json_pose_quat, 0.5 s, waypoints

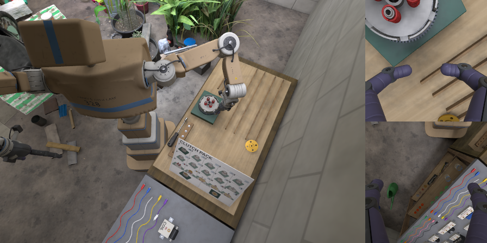R 340 -227 1274, 0 0 -100, 0 100 0, 126, tips 0 -74 146, 0 74 147. L 31 594 953, -16 2 -99, -38 92 8, 39, tips 0 28 130, 0 -28 131. Base. Camera 511 361 1961, -39 -2 -92, 5 100 -4
{"right": {"position": [0.340, -0.227, 1.274], "rotation": [0.001, 0.000, -1.000, 0.000], "gripper": 0.126, "thumb": [0.000, -0.074, 0.146], "index": [0.000, 0.074, 0.147]}, "left": {"position": [0.031, 0.594, 0.953], "rotation": [0.075, 0.195, -0.978, -0.026], "gripper": 0.039, "thumb": [0.000, 0.028, 0.130], "index": [0.000, -0.028, 0.131]}, "base": [0.000, 0.000, 0.000]}

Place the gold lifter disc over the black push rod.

{"left": {"position": [0.183, 0.714, 0.911], "rotation": [0.019, 0.365, -0.926, -0.091]}}
